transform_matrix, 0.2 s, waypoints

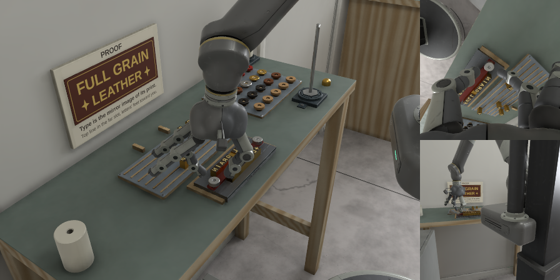R 525 148 64, 10 -3 -99, 96 25 9, 36, tips 0 -34 176, 30 125 157, 0 26 178, -30 125 157. Base. Camera 333 833 631, 23 -79 -57, -97 -26 -3
matrix: -0.247 0.964 0.100 0.525 0.967 0.252 -0.031 0.148 -0.055 0.089 -0.994 0.064; gripper: 0.036; thumb: 0.000 -0.034 0.176; index: 0.030 0.125 0.157; middle: 0.000 0.026 0.178; ring: -0.030 0.125 0.157
base: 0.000 0.000 0.000

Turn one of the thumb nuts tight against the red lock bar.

matrix: -0.247 0.964 0.100 0.525 0.967 0.252 -0.031 0.149 -0.055 0.089 -0.994 0.060; gripper: 0.031; thumb: 0.000 -0.029 0.176; index: 0.030 0.125 0.156; ring: -0.030 0.125 0.156
